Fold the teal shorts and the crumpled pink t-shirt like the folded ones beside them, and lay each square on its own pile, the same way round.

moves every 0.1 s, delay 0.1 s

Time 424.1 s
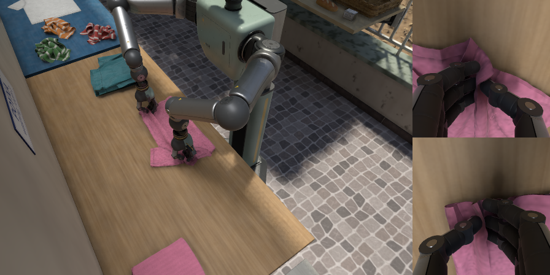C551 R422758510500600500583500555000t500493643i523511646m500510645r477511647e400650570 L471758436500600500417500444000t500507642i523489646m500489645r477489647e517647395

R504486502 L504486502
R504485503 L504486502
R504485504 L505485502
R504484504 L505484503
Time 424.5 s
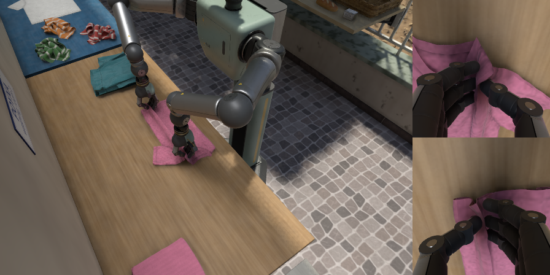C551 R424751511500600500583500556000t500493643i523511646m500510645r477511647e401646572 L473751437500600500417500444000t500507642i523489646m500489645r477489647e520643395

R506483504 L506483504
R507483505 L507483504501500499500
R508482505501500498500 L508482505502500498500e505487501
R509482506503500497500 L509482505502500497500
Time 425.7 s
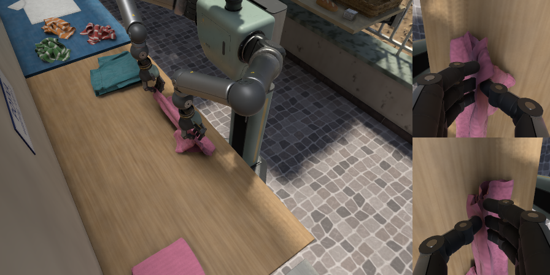C551 R435731519514599510582483555000t500493642i523511646m500510645r477511647e404632577 L485731445514599509418517445000t500507642i523489646m500489645r477489647e526632395

R512490508503500496500 L512489508503500496500
R512491508503500496500 L512490508503500496500
R512491508502500496500 L513491508502500496500
R512491508502500496500 L512492508502500497500
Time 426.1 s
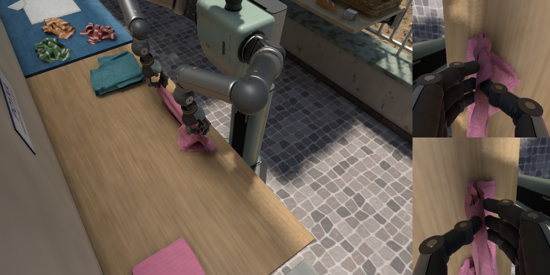C551 R440727522520597514581476554000t500493642i523511646m500510645r477511647e404630578 L490727448520597513419524446000t500507642i523489646m500489645r477489647e528630395

R511493507502500497500 L510493507502500497500
R510494506502500497500 L510494506502500497500
R508495506 L509495506502500497500
R507496505501500498500 L508496505
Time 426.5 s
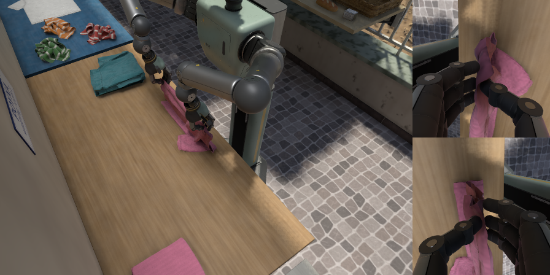C551 R445724525524596516580471553000t500493642i523511646m500511645r477511647e405630580 L494724451524596516421529447000t500507642i523489646m500489645r477489647e529629395

R505498503 L505498503501500499500
hold
hold
hold
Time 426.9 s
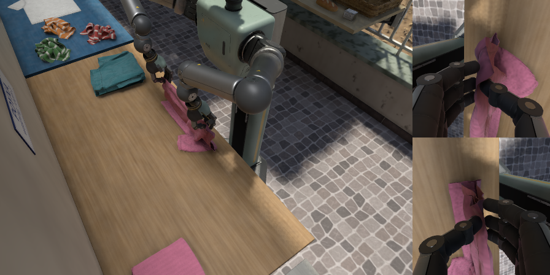C551 R446723526525595517579469553000t500493642i523511646m500511645r477511647e405630580 L496723452526595517421531447000t500507642i523489646m500489645r477489647e530630394

R501499501
hold
hold
hold
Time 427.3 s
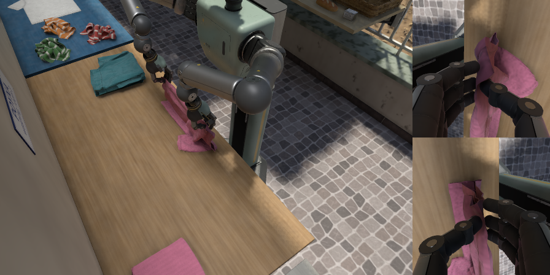C551 R446723526526595517579469553000t500493642i523511646m500511645r477511647e405630580 L496723452526595517421531447000t500507642i523489646m500489645r477489647e530630394

hold
hold
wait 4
R503499502502500498500 L502498502501500498500
R505498503503500496500 L504498503502500496500
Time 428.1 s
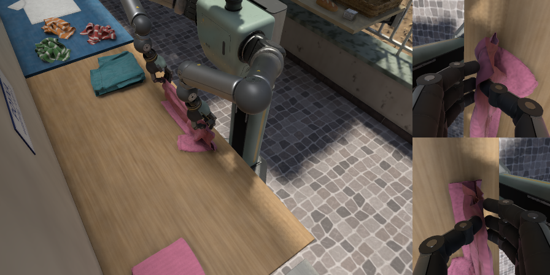C551 R446723526526595517579469553000t500493642i523511646m500511645r477511647e405630580 L496723452526595518421531447000t500507642i523489646m500489645r477489647e530630394

R506498504504500494500 L506498504504500494500e495499502
R508498505505500492500 L508498506505500492500e494495503
R510499506505500491500 L510499507505500492500e493493505
R510500508505500491500 L511500507506500492500e495496503
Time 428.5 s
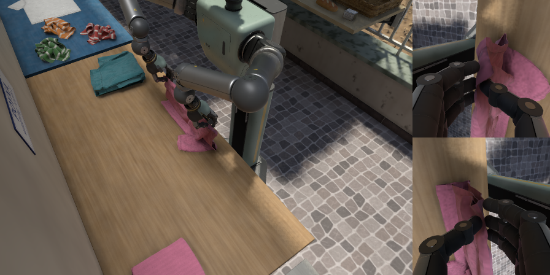C551 R450723528537590524575456550000t500493642i523511646m500511645r477511647e404631579 L499723455537590524425544450000t500507642i523489646m500489646r477489647e527628396

R511502508506500492500 L511502507506500491500e493504500
R511504507506500492500 L510504507505500492500
R509505505504500493500 L510505506504500493500
R507506504503500495500 L508506504503500495500
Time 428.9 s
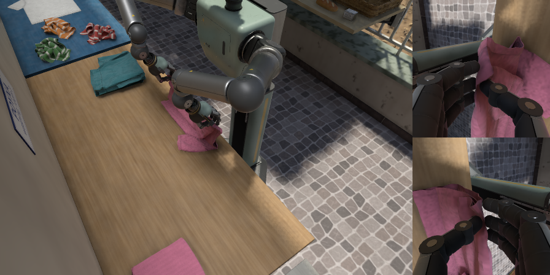C551 R453724531546583531569444546000t500493642i523511646m500511645r477511647e403634577 L503724457546584531431555454000t500507642i523489646m500489646r477489647e525630396

R503504502 L503504502502500497500
R498502499501500499500e500497494 L497501498
R494501496e501493493 L493501496
R492501494e502493490 L492501495500500500500
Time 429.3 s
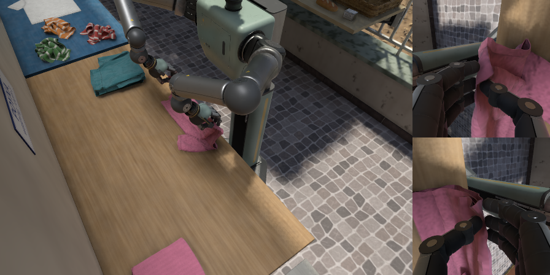C551 R453726531549581533567441545000t500493642i523511646m500511645r477511647e403635575 L503725457549581533433559455000t500507642i523489646m500489646r477489647e523632396

R491501494e502493490 L491502494
R490501494500500499500e502493490 L491502493
R490502494 L490502493501500499500
R489503493 L489503493
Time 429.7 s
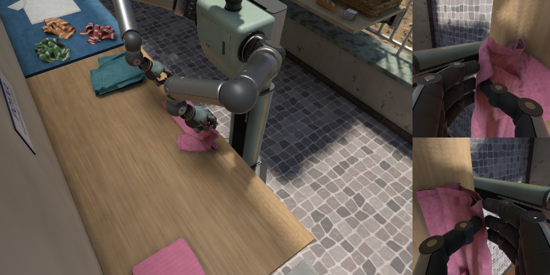C551 R449726528550580533566440544000t500493642i523511646m500511645r477511647e404632571 L499726454549580533433559455000t500507642i523489646m500489646r477489647e521632397

R488504492501500500500 L488504493
R487504492501500499500 L488504492500500499500
R487505492 L488504491
R487506491500500499500 L487505491500500499500
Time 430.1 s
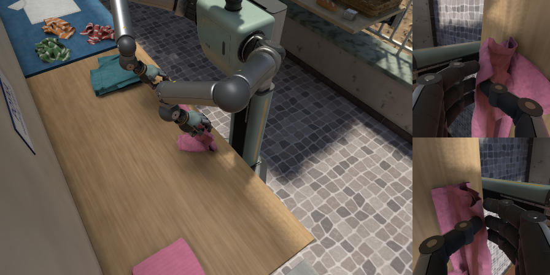C551 R443729524551579534566439544000t500493642i523511646m500511645r477511647e404633565 L492728450551579534434561456000t500507642i523489646m500489646r477489647e515633399

R488506491501500499500 L487507492501500499500
R488507492 L487508492501500499500
R488509493501500499500 L488509492501500499500
R489510493 L489509493
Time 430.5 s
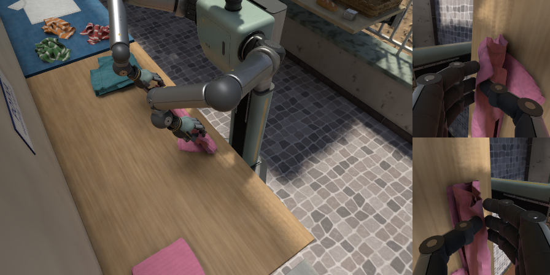C551 R438731521552578535565437543000t500493642i523511646m500511645r477511647e404634561 L487731446552578535436563457000t500507642i523489646m500489646r477489647e511634401

R490511493501500499500 L491510493500500499500
R491512494501500499500 L492512494501500498500
R492513495501500499500 L491513495
R492513495501500499500 L492513495501500499500e483507511
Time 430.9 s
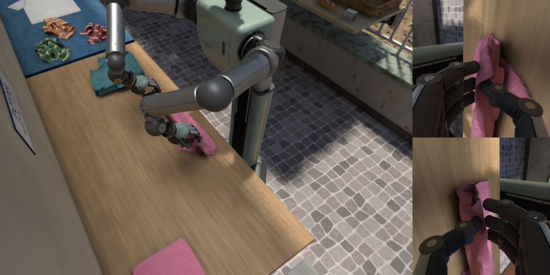C551 R433737517554576536563435542000t500493642i523511646m500511645r477511647e404637554 L482737443554576536437565458000t500507642i523489646m500489646r477489647e505637404

R493512495500500499500 L493512495
R493511496500500499500 L493512495500500499500
R494511497501500499500 L494511496
R495510497 L495510497500500499500
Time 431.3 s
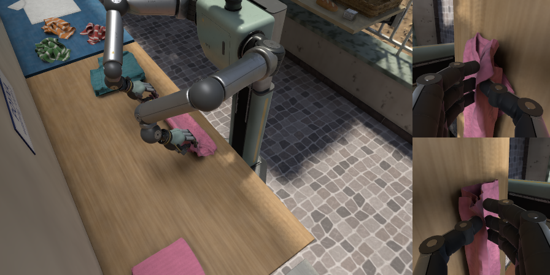C551 R429742515556574537562433541000t500493642i523511646m500511645r477511647e405641548 L479742441556574537438567458000t500507642i523489646m500489646r477489647e499640408

R496509497 L496508497
R497508497500500499500 L497508497501500500500
R497507498 L497507498
R497506498 L498506499500500500500
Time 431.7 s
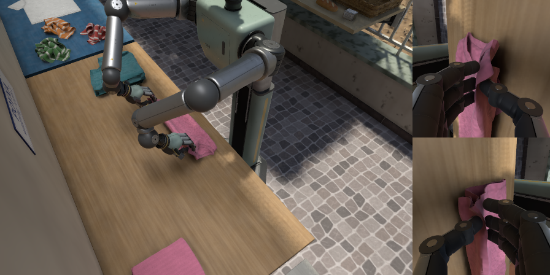C551 R427746513557573538561432541000t500493642i523511646m500511645r477511647e406644543 L477746439556574538439568459000t500507642i523489646m500489646r477489647e496643410

L499503500
hold
hold
hold
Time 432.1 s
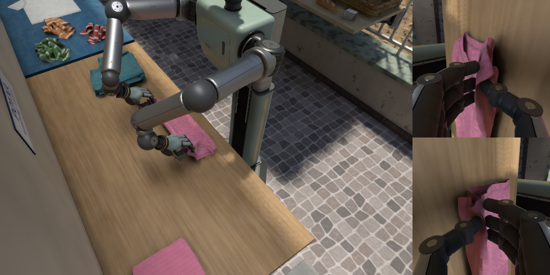C551 R426748513557573538561432541000t500493642i523511646m500511645r477511647e406645542 L476748439556574538439568459000t500507642i523489646m500489646r477489647e494645411

hold
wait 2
R500501500 L500501500500500499500
R499503499501500499500 L499503499
R498504499 L497504498
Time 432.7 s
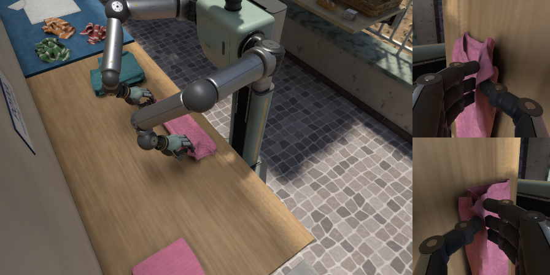C551 R426748513556574538561432541000t500493642i523511646m500511645r477511647e406645542 L476748439557573538439568459000t500507642i523489646m500489646r477489647e494645412

R496505498 L497505497501500500500
R496506498 L496506497
R496506497 L496506498
R496506497 L496506497500500499500
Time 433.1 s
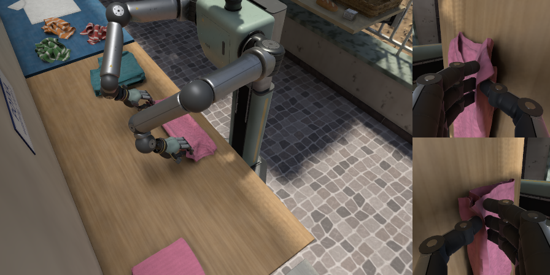C551 R424750512557572538560431540000t500493642i523511646m500511645r477511647e407648538 L474750437557572539440569460000t500507642i523489646m500489646r477489647e491647414

R496507497 L496506497
R495507498500500500500 L495506497
R495506497 L495506497
R496505497 L496506497
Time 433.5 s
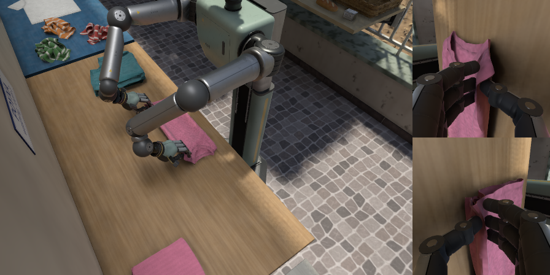C551 R422754510558572538560431540000t500493642i523511646m500511645r477511647e409651533 L471754436558572539440570460000t500507642i523489646m500489646r477489647e487651418

R497505498 L497505498
R498504498500500500500 L498504499
R498502499 L499503499
R499501500
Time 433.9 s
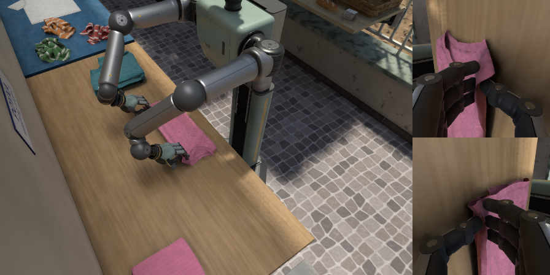C551 R420756508558572538560431540000t500493642i523511646m500511645r477511647e410653531 L469756435558572539440570460000t500507642i523489646m500489646r477489647e485653420

R501500501
L501499501
hold
hold
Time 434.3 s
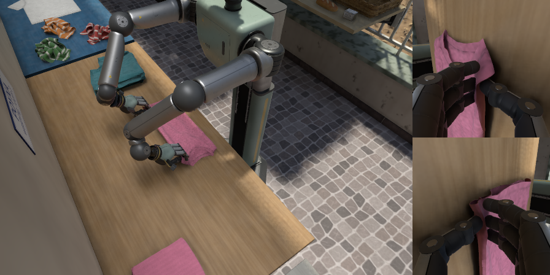C551 R419757508558572538560431540000t500493642i523511646m500511645r477511647e411653530 L469756434558572539440569460000t500507642i523489646m500489646r477489647e485653421

Rt500506497m500490496r500501500 Lt500494497m500509496
R501497501t500488503i500504500m500506502r500504500 L502497501t500512503i500496500m500496501r500496500
R501496501t500482503i500508500m500510502r500508499 L502496501t500518503i500492500m500491501r500492500
R502496501t500478503i500509500m500514502r500509500 Lt500522503i500491500m500487501r500491500
R502498501t500488501m500508501 Lt500512501m500491501r500493500
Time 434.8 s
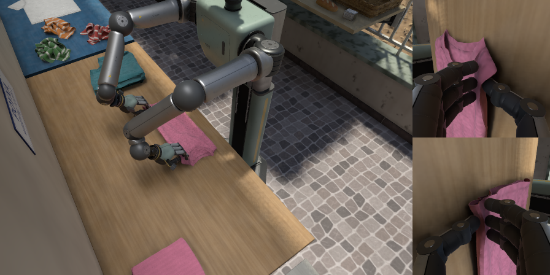C551 R419756508558572538560431540016t500483644i523516646m500517646r477516646e411652531 L469756434558572539440569460015t500517645i523484646m500484646r477484647e485652420

Rt500497500m500503500 Lt500504500m500497500
Rt500502500m500499500 L501499500t500498500
R499499499499500501500 L498498499499500502500
R496499497498500503500 L495498497498500504500m500501500
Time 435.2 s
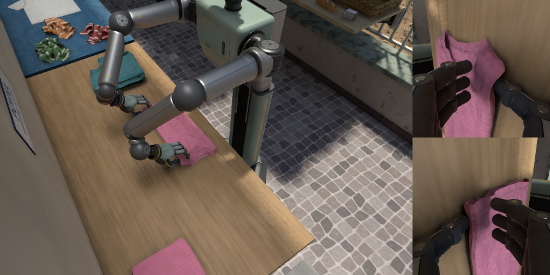C551 R419756508558572538560431540029t500476645i523521646m500522647r477521647e411652531 L469756434558572539440569460029t500525645i523480646m500478647r477479647e485652420

R494498496497500505500 L495498496497500504500
R493498496497500505500 L494498495497500505500
R493498496497500506500 L494498496496500506500
R495497496496500506500 L495498496496500506500
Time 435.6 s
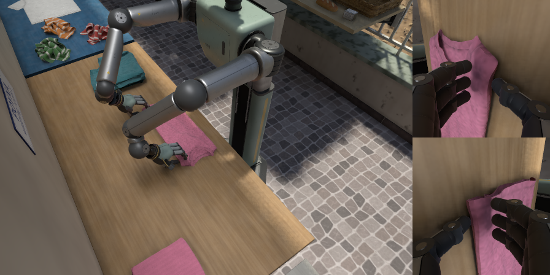C551 R416755506553577535564437543026t500477645i523521646m500521647r477521647e409650533 L465755432552578535435563457026t500523645i523479646m500479647r477479647e488650417

R496495497495500507500 L496495497496500507500
R495493497495500508500 L496493497495500508500
R496491497495500508500 L496490498494500508500
R498489498495500508500 L497489498495500508500
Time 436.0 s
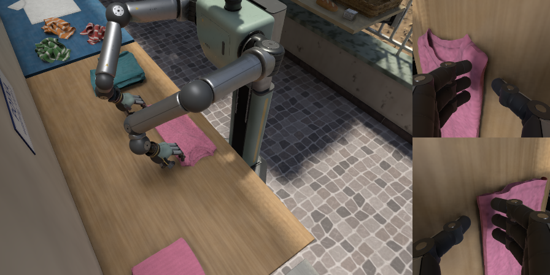C551 R413753504544585530571447547026t500477645i523521646m500521647r477521647e407645541 L463753430544585529429553453026t500523645i523479646m500479647r477479647e494645412

R498487499494500508500 L498488499495500508500
R500487500494500508500 L500488500494500508500
R502486501494500509500 L501486502494500509500
R503485502494500509500e499484519 L503485502495500509500
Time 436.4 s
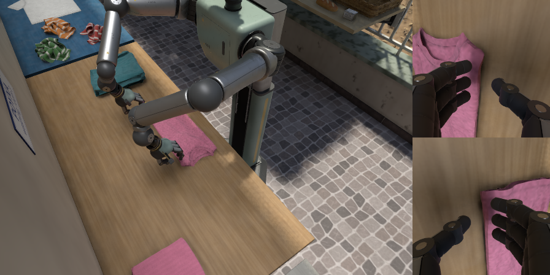C551 R412749503534591523576459551026t500477645i523521646m500521647r477521647e405641548 L462749429535591523424541449026t500523645i523479646m500479647r477479647e499640408

R505484502494500508500 L505484503495500509500
R505484503495500508500 L505484503495500508500
R505484503495500508500 L505483503495500508500
R505483504495500507500 L505483504495500507500
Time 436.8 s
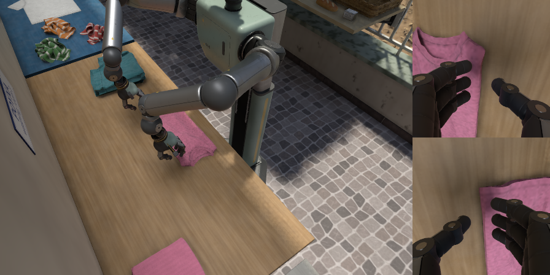C551 R413743504522596515580474554026t500477645i523521646m500521647r477521647e404634558 L463743430522596515420527447026t500523645i523479646m500479647r477479647e509634403

R506483504496500507500 L506483504496500507500
R507484505496500506500 L507484504496500506500
R507484504496500506500 L508485504496500506500
R507486504497500505500 L507486504496500505500
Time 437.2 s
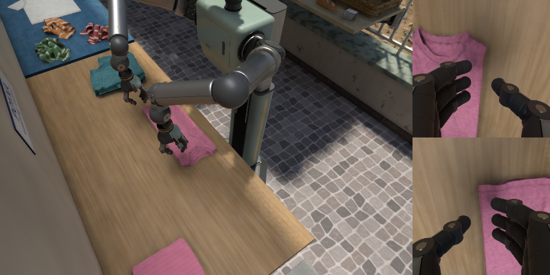C551 R415736505512599508582486555026t500477645i523521646m500521647r477521647e405629566 L465736431512599508418514445026t500523645i523479646m500479647r477479647e517629400

R507488504497500504500 L506487504497500504500e509491499
R506490504498500504500 L505489504498500503500e507491500
R503493503499500502500 L504494503499500502500
L502498501
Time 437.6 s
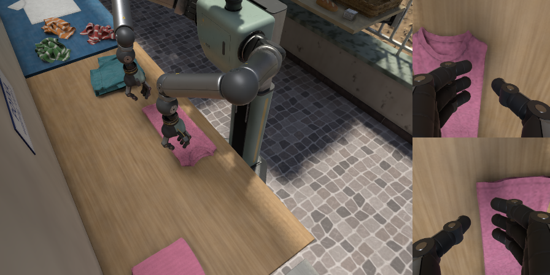C551 R417731507504600503583494555026t500477645i523521646m500521647r477521647e406625571 L467730433505600503417506445026t500523645i523479646m500479647r477479647e521625399

hold
R501500500
B499499501
B493495508
